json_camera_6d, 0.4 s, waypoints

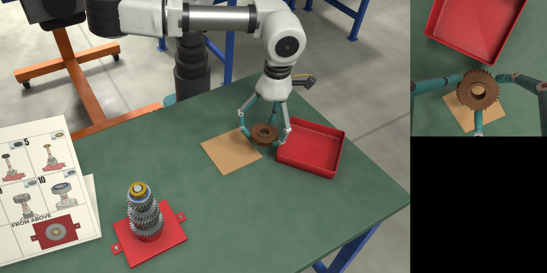R 158 -9 919, 0 66 75, -48 66 -58, 70, tips 0 -41 199, 34 20 199, -38 21 199. Base. Camera 765, -1 -67 -75
{"arm": {"position": [0.158, -0.009, 0.919], "rotation": [0.878, 0.358, -0.318, -0.479, 0.658, -0.581], "gripper": 0.070, "thumb": [0.000, -0.041, 0.199], "index": [0.034, 0.020, 0.199], "middle": [-0.038, 0.021, 0.199]}, "base": [0.000, 0.000, 0.000]}

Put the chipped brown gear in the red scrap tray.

{"arm": {"position": [0.298, -0.011, 0.934], "rotation": [0.878, 0.352, -0.325, -0.479, 0.658, -0.582], "gripper": 0.055, "thumb": [-0.001, -0.026, 0.197], "index": [0.014, 0.008, 0.194], "middle": [-0.015, 0.007, 0.194]}, "base": [0.000, 0.000, 0.000]}
